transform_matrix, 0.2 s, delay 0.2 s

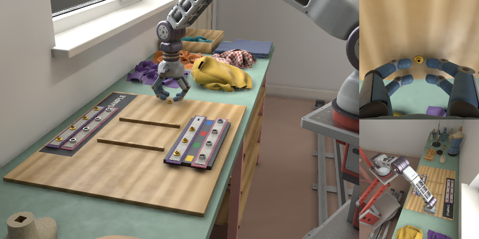R 319 -676 20, 0 0 -100, 48 -88 0, 26, tips 19 -21 131, 18 21 131, -18 20 130, -18 -20 130. Base. Camera 1322 362 581, -65 -64 -41, -71 71 0
matrix: 0.880 0.476 0.000 0.319 0.476 -0.880 0.001 -0.676 0.001 -0.001 -1.000 0.020; gripper: 0.026; thumb: 0.019 -0.021 0.131; index: 0.018 0.021 0.131; middle: -0.018 0.020 0.130; ring: -0.018 -0.020 0.130
base: 0.000 0.000 0.000

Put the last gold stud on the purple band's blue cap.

matrix: 0.880 0.476 0.001 0.319 0.476 -0.880 0.000 -0.676 0.000 0.000 -1.000 0.009; gripper: 0.014; thumb: 0.019 -0.014 0.131; index: 0.018 0.016 0.131; middle: -0.018 0.015 0.130; ring: -0.018 -0.015 0.130
